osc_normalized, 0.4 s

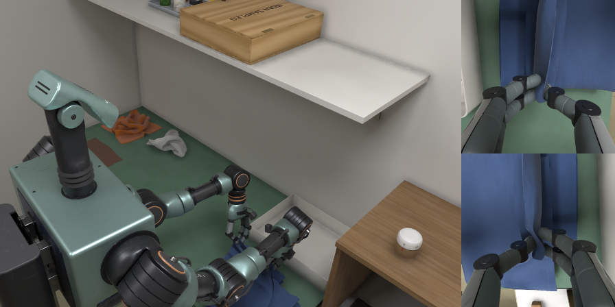R 573 -79 117, -12 24 -96, 99 2 -12, 0, tips 0 -9 144, 12 8 147, -12 8 146. L 571 72 117, -11 -25 -96, -99 -2 12, 0, tips 0 9 144, 12 -4 147, -12 -7 146. Base. Camera -174 -705 1243, 54 61 -58, 77 -64 4

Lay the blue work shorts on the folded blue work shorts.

[0.014, 0.000, -0.009, 0.000, 0.000, 0.000, 1.00, 0.000, 0.000, 0.000, 0.000, 0.000, 0.000, 0.000, 0.000, 0.000, 0.014, 0.001, -0.010, 0.000, 0.000, 0.000, 1.00, 0.000, 0.000, 0.000, 0.000, 0.000, 0.000, 0.000, 0.000, 0.000, 0.005, 0.000, 0.000]
